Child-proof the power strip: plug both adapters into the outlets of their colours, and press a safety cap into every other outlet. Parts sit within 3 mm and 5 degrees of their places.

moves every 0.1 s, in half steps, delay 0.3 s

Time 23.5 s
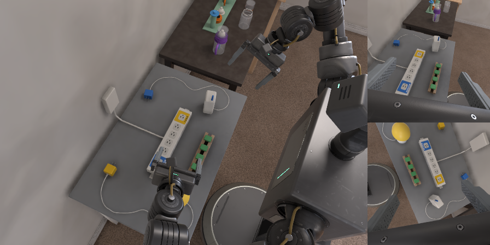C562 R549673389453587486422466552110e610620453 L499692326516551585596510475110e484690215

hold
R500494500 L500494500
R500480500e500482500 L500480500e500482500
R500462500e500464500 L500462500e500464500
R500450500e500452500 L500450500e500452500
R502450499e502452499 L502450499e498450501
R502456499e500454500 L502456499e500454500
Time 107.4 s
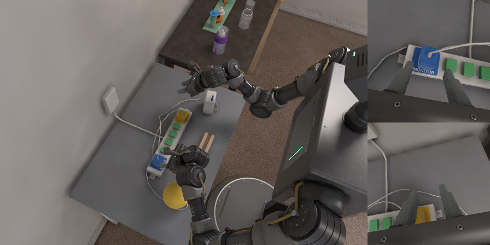C562 R499751432438574526540500592038e591747411 L481774352444579525540500592054e522739264

L479528512
L489516506
hold
hold
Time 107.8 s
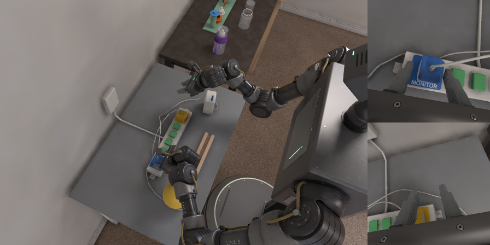C562 R499751432439574526540500592038e591747411 L475781354444579525540500592054e516734265

L500500500500500500460
L500500500500500500460
L500500500500500500460
L500498500501500502460
L500500500500500500490
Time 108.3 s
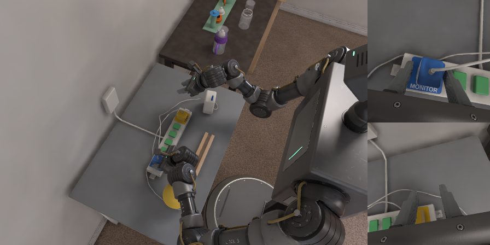C562 R499751432439574526540500592038e591747411 L475783355444579525540500592050e514733266

L500500500500500500490
L500500500500500500490
hold
hold
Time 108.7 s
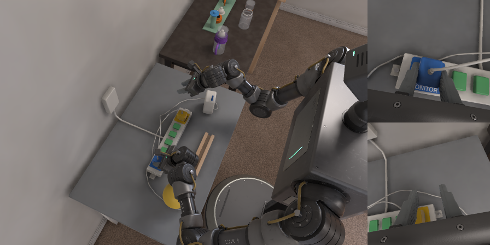C562 R499751432439574526540500592038e591747411 L475783355444579525540500592033e514733266

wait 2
L500506500
L500514500
L500522500
L500528500e497498499
L500532500e502502499
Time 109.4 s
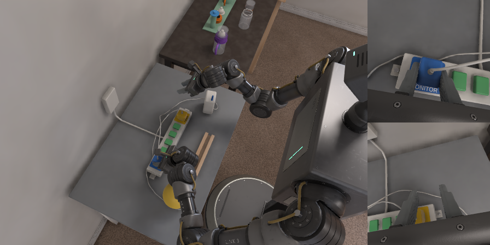C562 R499751432438574526540500592038e591747411 L475783355444579525540500592033e514733266

L500534500
hold
hold
L500522500
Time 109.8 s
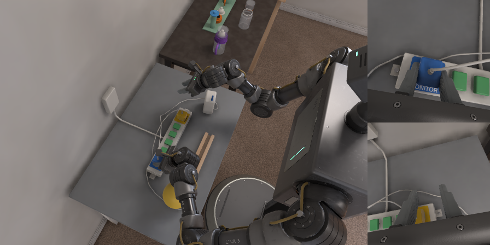C562 R500750431438574527540500592038e591747411 L475783355442578525539499592033e513732265

L500512500
L500504500
L500496500
L498494501
hold
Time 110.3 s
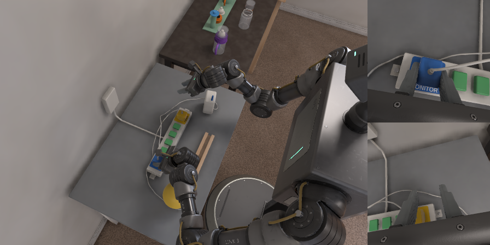C562 R499751432438574526540500592038e591747411 L475783355442578525539499592033e513732265

L500494500
hold
hold
L500500500
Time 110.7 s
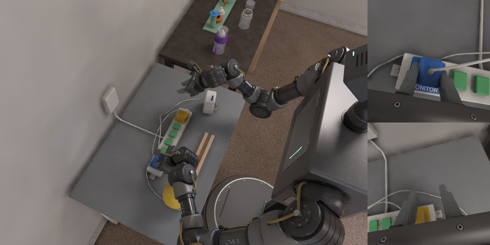C562 R499751432439574526540500592038e591747410 L475783355444579525540499592033e515733265

hold
hold
hold
L500500500500500500519
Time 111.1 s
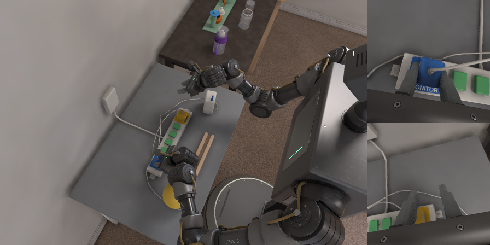C562 R499751432439574526540500592038e591747411 L475783355444579525540499592033e515733265

hold
hold
L502500499
L506494498
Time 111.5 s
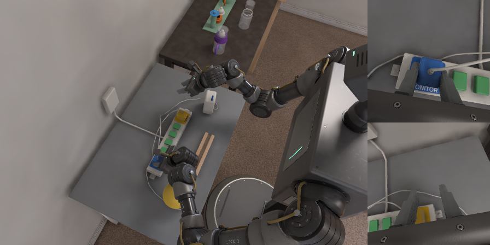C562 R499751432439574526540500592038e591747411 L475783355444579525540499592041e515733265

L517474494
L531452487
L545434482
L550422480498500501504
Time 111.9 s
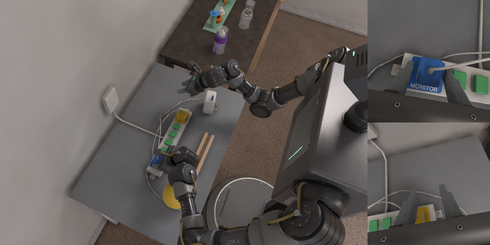C562 R499751432439574526540500592038e591747411 L475782354444579525540499592052e515733265

L548412479
L544408480498498501507e621560559
L537412480e599540562
L533422484
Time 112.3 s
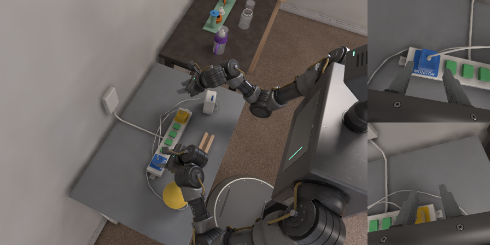C562 R499751432439574526540500592038e591747411 L485766351444579525541499591056e534746269

L525442487
L516462492
hold
L502494499
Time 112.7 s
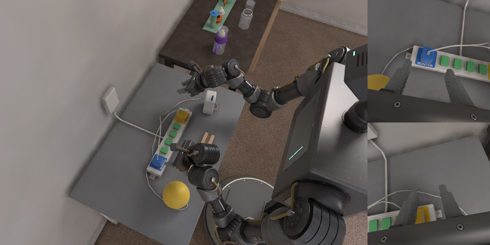C562 R499751432438574526540500592038e591747411 L491752348444579525540500592059e548751278

hold
hold
hold
hold
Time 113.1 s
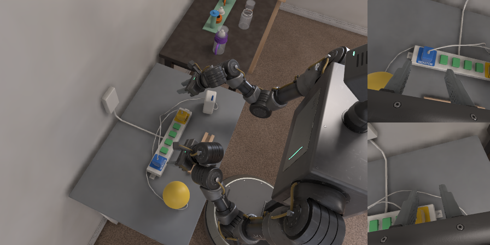C562 R499751432439574526540500592038e591747410 L492749347444579524540500592059e551752281

hold
hold
hold
hold
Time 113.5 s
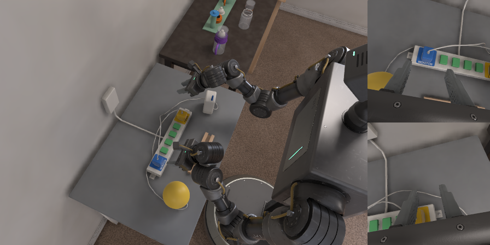C562 R499751432439574526540500592038e591747411 L492749347444579524540500592059e551752281

hold
hold
hold
hold
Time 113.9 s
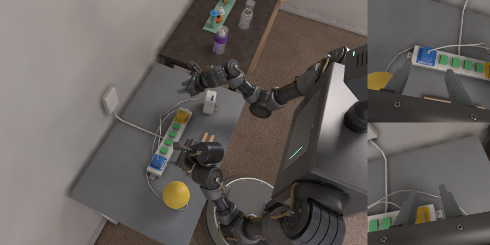C562 R499751432439574526540500592038e591747411 L492749347444579524540500592059e551752281

done
